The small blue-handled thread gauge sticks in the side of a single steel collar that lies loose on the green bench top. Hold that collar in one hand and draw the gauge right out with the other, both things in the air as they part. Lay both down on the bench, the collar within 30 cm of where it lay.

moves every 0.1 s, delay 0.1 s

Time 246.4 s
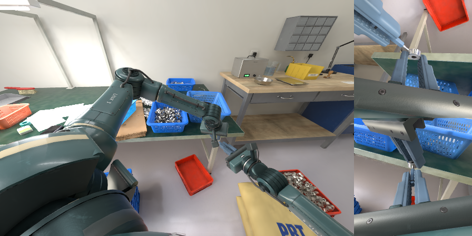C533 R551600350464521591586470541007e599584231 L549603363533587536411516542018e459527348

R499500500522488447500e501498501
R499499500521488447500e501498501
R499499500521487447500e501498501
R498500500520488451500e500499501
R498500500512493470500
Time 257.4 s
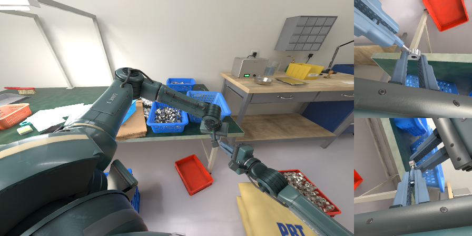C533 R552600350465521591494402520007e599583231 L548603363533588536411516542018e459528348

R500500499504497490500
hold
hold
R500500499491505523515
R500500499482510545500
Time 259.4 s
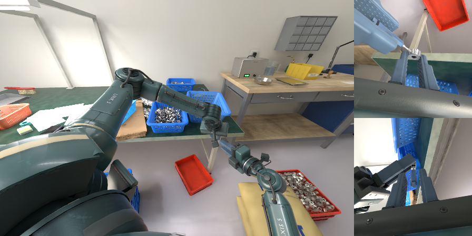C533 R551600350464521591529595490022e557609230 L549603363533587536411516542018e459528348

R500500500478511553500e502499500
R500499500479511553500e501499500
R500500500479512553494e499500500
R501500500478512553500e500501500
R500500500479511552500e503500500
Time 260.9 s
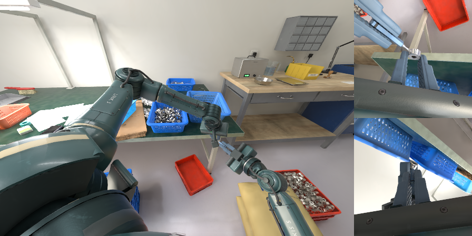C533 R551600350463521591439568460007e574605228 L549603363533587536411516542018e459528348

R501500500521488447500
R501500500521488447500
R500500500522488447500
R500500500522488447500e524475506
R501500500521489447500
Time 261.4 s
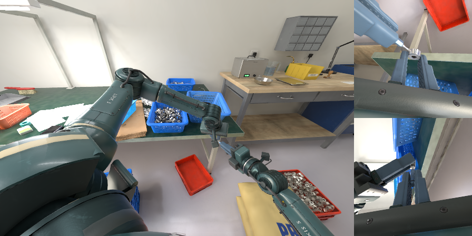C533 R551600350464521591546589498007e591594229 L549603363533587536411516542018e459528348

R500500500521489447500
R500500500521488447500
R500499501521488448500e508487504
R500499501521488448500e503496502
R500499500522488448500e500500500
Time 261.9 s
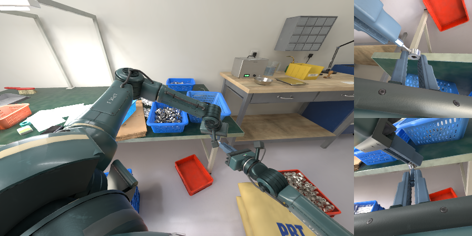C533 R551600350464521591593502536007e599584231 L549603363533587536411516542018e459528348

R499500500522488448500e500500500
R499500500522488447500e500499501
R500500499522488447500e500500500
R500499499521488447500e501500499
R500499498521488447500e501501498
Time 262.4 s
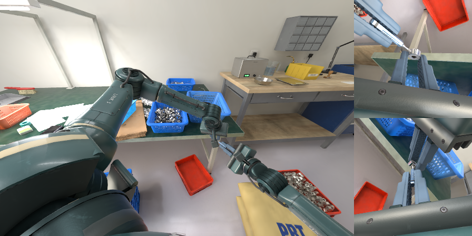C533 R552600350464521591545418536007e599583231 L548603363533587536411516542018e459528348

R500499497520488451500e502500497
R500499497513492470500
R500500498505497490500
hold
hold
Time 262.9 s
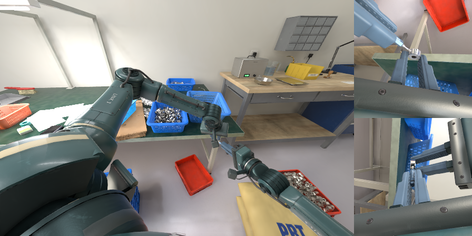C533 R552600350464520591467406508007e599583231 L549603362533588535411517542018e459528348

R500500500491505523515
R500500501481510546500
R500501501478512553500
R500501500479512553500
R500500499479512553500
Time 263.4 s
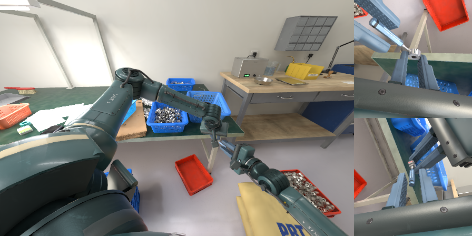C533 R552600350464521591522407530022e595589229 L549603363533587536411516542018e459528348

R501500499479512553500
R500500499479512553500e472522496
R500500499479512553500
R500499500479512553500
R500500500479512552500
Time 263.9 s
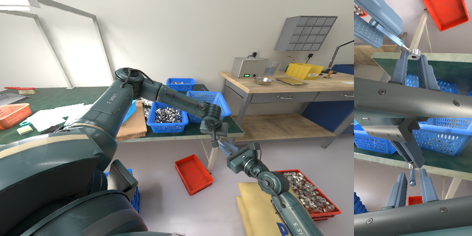C533 R552600349464521591589477540022e580603227 L549603363533587536411516542018e459528348

R500500499479512552500
R500500499479512553500
R500499499479512553500
R501500500479511553500e473505505
R501499500479511553500e484502504
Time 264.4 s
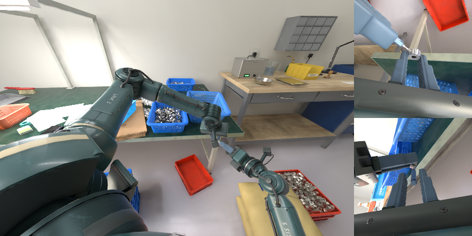C533 R552600349464521591565575509022e561609228 L549603363533587536411516542018e459528348

R500500499478512553500e495500501
R500499499478512553500e498500499
R500500499478512553500e500500499
R500500499479511553500e500501500
R500499499479511553496e501501499
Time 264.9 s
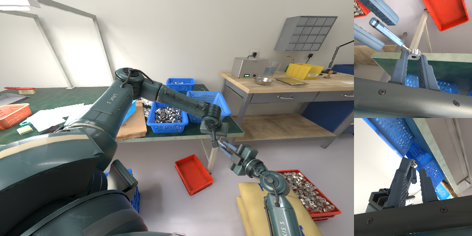C533 R552600348464521591458584464022e557610229 L549603363533587536411516542018e459528348

R500500499478512553500e504500499
R501500499479512552500e501500499
R501500499482510546500e499500500
R500500500486507534482e500500500
R500500500497501506500
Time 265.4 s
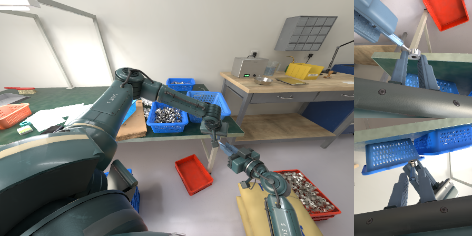C533 R553599348464520591407504462018e557610228 L549603363533587536411516542018e459528348

R500500500509495477500
R500500500517491459500
R501500500520489450500e535492494
R501500500521488447500
R501500499521488447500
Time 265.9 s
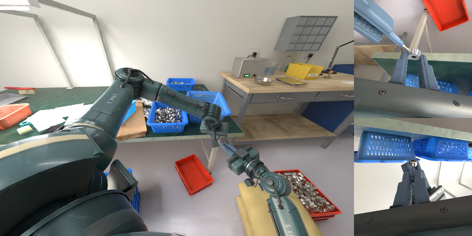C533 R552599348464520591414530459007e568608226 L549603363533587536411516542018e459528348

R500500500521489447500e533485498
R500500500522489446500
R501500500522489447500
R501500500521489447500
R501500500521489447500e528475504
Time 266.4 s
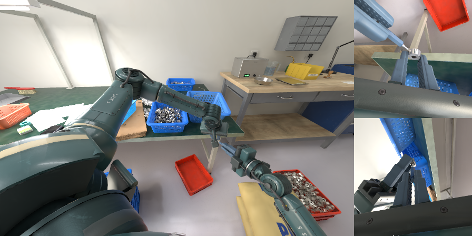C533 R552599348464520591496597476007e586600225 L549603363533587536411517542018e459528348

R501500500521488447500
R501500501521488447500
R501500501521489447500
R500499500522489447500
R500499500522488447500
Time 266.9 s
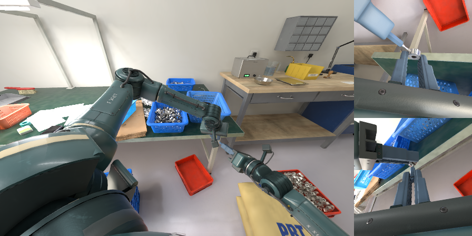C533 R552600348464521591587544524007e598586228 L549603363533587536411517542018e459528348

R500499500521488448500e504494502
R500499500521488448500e499503499
R499500500522488448500e498504499
R499500500522488448500e499501500
R500500499522488447500e499501499
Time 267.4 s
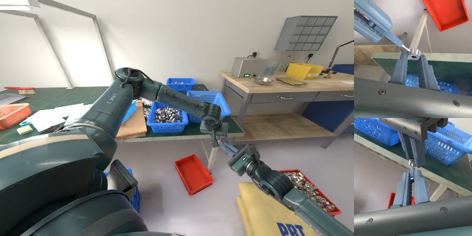C533 R553599348464521591569441541007e600583229 L548603363533587536411516542018e459528348

R500499498522488447500e500501498
R501499497522488447500e503499498
R501499496520489451500e504497498
R501500498512493469500e502498498
R500500499
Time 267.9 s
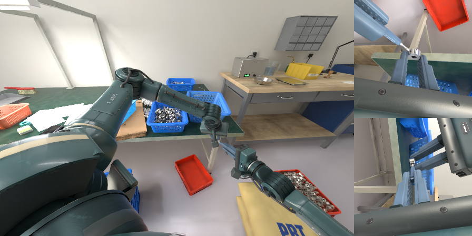C533 R553599347464520591476404512007e601583228 L549603363533587536411516542018e459528348

hold
hold
R502499495
R504498490499501502500 L500500501
R504499493496503510500 L503501507501497501500
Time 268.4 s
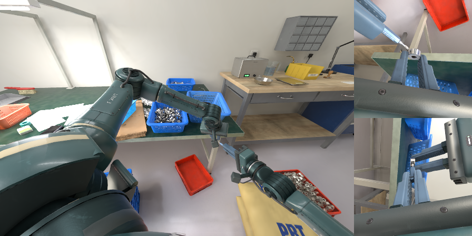C533 R553599345464521591467406508007e601583227 L549603363533587536411516542018e459528348

R501499498492505521500 L506502515503494502500e515498499
R500500500486507535500 L511504529505491504500e526500498
R500499500483510545500 L516505542507489505500e537503496
R501500500481511548500e483521494 L518509552508487506500
R500500499481511548500 L518512557508487505500
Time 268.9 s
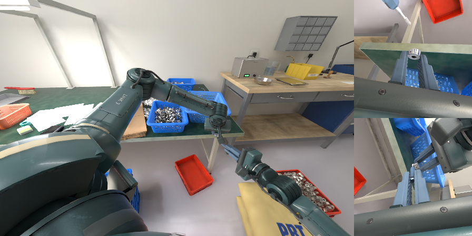C533 R554598344464520591518406528007e598590223 L554605375523586545405509531018e470528347

R500500499480511548500 L515517553506490504500
R500500500480511549500 L510522545505493503500
R500499500481511549500e475520498 L506524533
R500500499481511548500 L503524521
R500500499481511548500 L501518512
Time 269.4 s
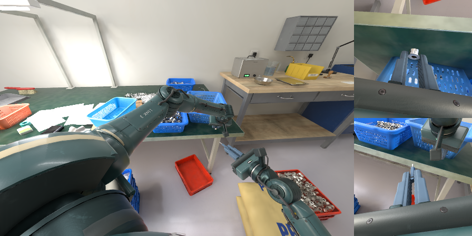C533 R554598343464521591588475541007e585602221 L561615400509582556401500515018e491542341

R500500500481511549500 L501512505
R500499500481511549500 L500506502
R500499500480511549500
R500500500480511549500
R500500500480511549500
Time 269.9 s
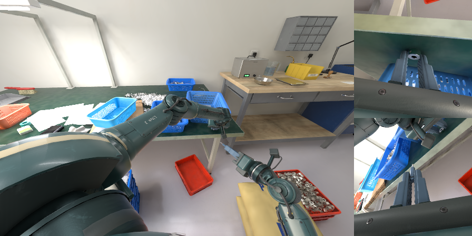C533 R554598343464521591572569513007e568610222 L562620404509582557401501516018e494547340

R501500500481511548500
R500500499481510548500e482502504
R500500499480510549500e497500501
R501499500480511549500e502500500
R500500500480511549500e500500500
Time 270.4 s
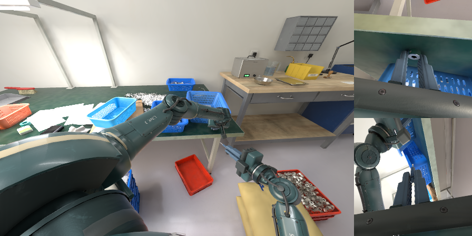C533 R555598342464521591485595473007e556612225 L562620404509582557401501516018e494547340

R500500500480510549500e500500500
R500500499480510549500e501500499
R500500499481510547500e502500499
R500500500484509539500e501500499
R500500500489506528500
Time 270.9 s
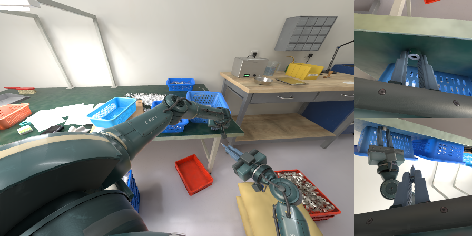C533 R555598342463521591414530459007e556612224 L562620404509582557401501516018e494547340

R500500500494503515500
hold
hold
R500500500500500500500 L500501500500500501516
hold
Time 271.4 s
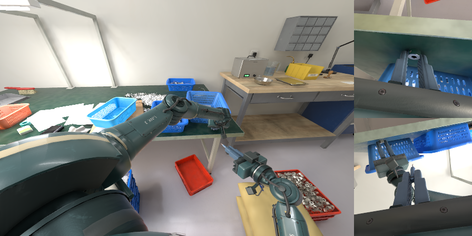C533 R555598342464521591407502462007e555612225 L562620404509582557401501516018e494547340

hold
hold
L500500500
L500496498
L500490495
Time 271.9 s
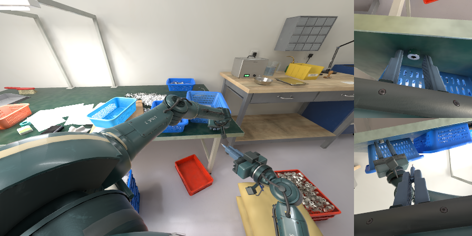C533 R555598342464521591407502462007e555612225 L561620404509582557401500516034e494547340

R500500500 L499480488
Re500500500 L499473479499499499500e487472507
L498471468498496499500e488469505
L496473460495492499500e490473503
L495475455492488499500e493478501
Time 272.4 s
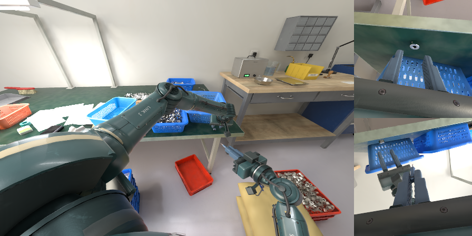C533 R555598342463521591407502462007e555612225 L561609394508583556401501513034e488536343

L495477453489484498500e496481499
L495479452488483498500e498484498
L494480451488482498500e499486498
L494481450488482498500e499487498
L494483451488483498500e499489498
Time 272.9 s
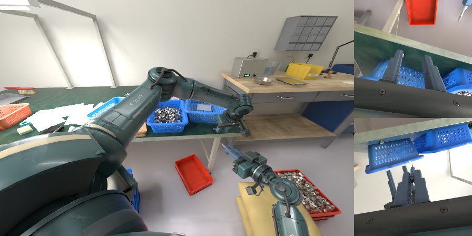C533 R555598342463521591407502462007e555612225 L557597368497592540401504484034e485526342

L495487455490486499500
L495491462493490499500
L497497474496495499500
L498503486
L499504494
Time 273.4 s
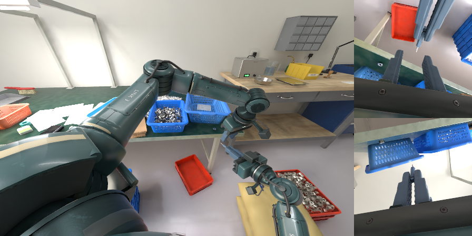C533 R555598342463521591407502462007e555612225 L554590347492596525407502463034e484521342

hold
hold
hold
L499510502500499500489
L497519504
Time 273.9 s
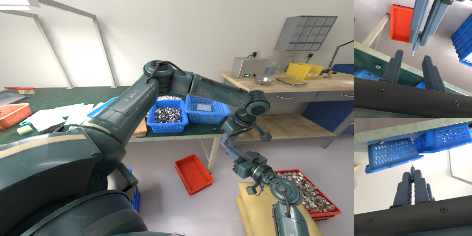C533 R555598342464521591407502462007e555612225 L554592345492597524407502463034e484522342

L497520505500500500500
L498516504
L499509502
hold
hold
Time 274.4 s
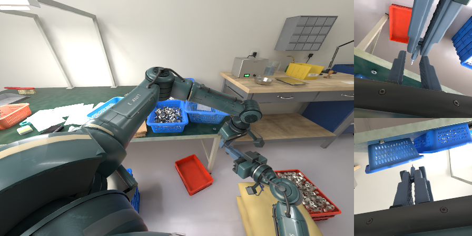C533 R555598342463521591407502462007e555612225 L553600347492597524407502462023e484526343

L500499500500500500477
hold
hold
hold
hold
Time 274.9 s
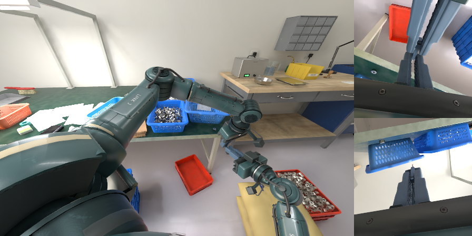C533 R555598342464521591407502463007e555612225 L553600347492597524407502462007e484526343

hold
R500500500500500500517
hold
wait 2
R500500500
hold
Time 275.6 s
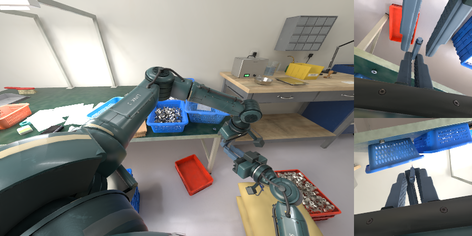C533 R555598342464521591407502463024e554612225 L553600347492597524407502462007e484526343

R501500498 L499500504501502500500
R502499494 L497500511502506501500
R505497488 L493502523503510501500e491498503
R508495481 L490504538505514501500e485499505
R509495478 L488506550507517501500e482503506
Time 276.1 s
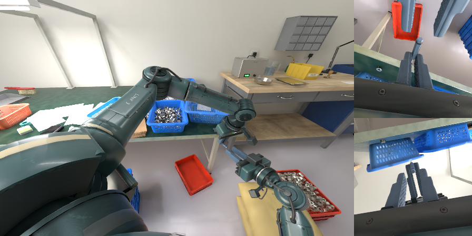C533 R556597339464521591407502463024e555613223 L551600352493596528404502470007e482526344

R510496478 L487510559507518502500e481507506
R507496483 L486513563507517502500e483512506
R505497489 L487516564507517501500e487513505
R503499494 L489519560506516501500
L492521552505512501500
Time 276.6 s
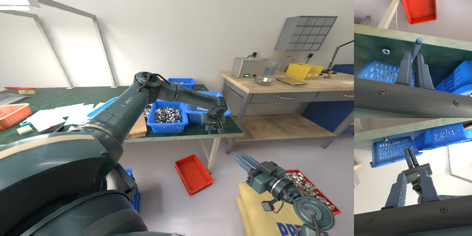C533 R560595329464521591407502463024e557615215 L545606385503591540400501503007e473531347

L494524540503508501500
L497525527
L500522515
L502515507
L501508502
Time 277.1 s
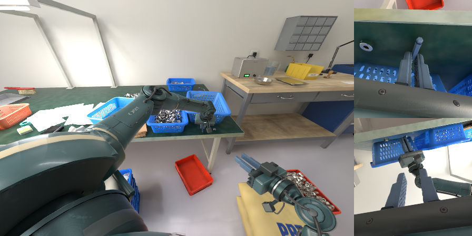C533 R560595328464521591407502463024e557615215 L542620405507590544401500516007e475542347

hold
L500501500
hold
hold
L500501500500500500519
hold
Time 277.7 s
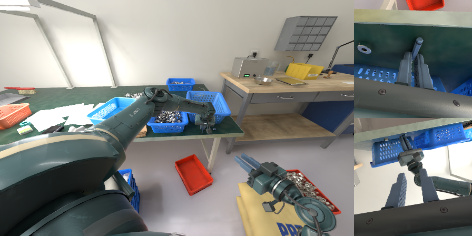C533 R560595328464521591407502463024e557615215 L542621405507589544401500516007e476543347

hold
R500500500
hold
hold
L501497499
L501491497
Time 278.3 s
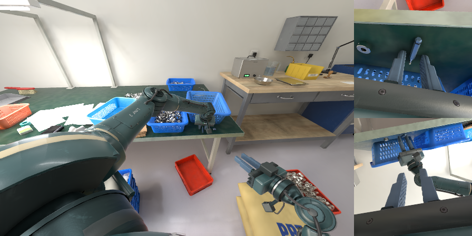C533 R560595328464521591407502463024e557615215 L542621405507589544401500516026e476543347

L500479493
L499468487e488476502
L499463484
L500465482
L500473485500500500500
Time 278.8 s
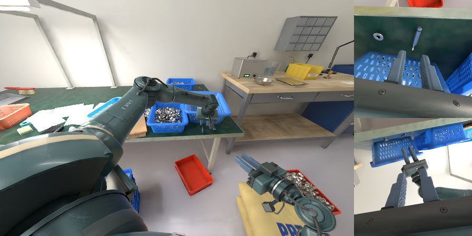C533 R560595328464521591407502463024e557615215 L542608400507589544401500516026e471534348

L500482490
L499491495
hold
hold
hold
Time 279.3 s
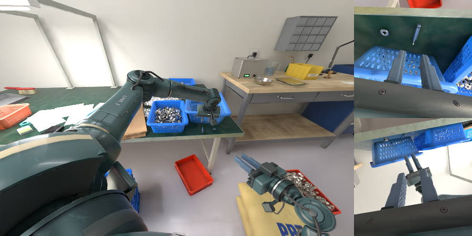C533 R560595328464521591407502463024e557615215 L542599395507589544401500516026e468529348

hold
hold
hold
hold
hold
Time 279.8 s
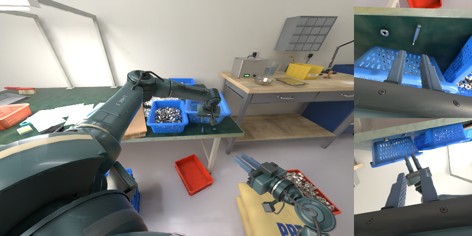C533 R560595328464521591407502463024e557615215 L542599395507589544401500516026e468529348

hold
hold
hold
hold
hold
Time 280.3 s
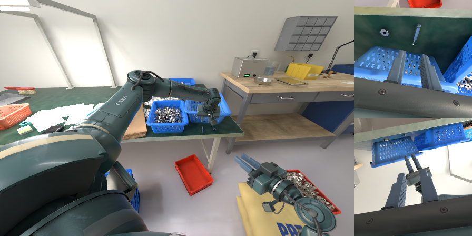C533 R560595328464521591407502463024e557615215 L542599395507589544401500516026e468529348

done
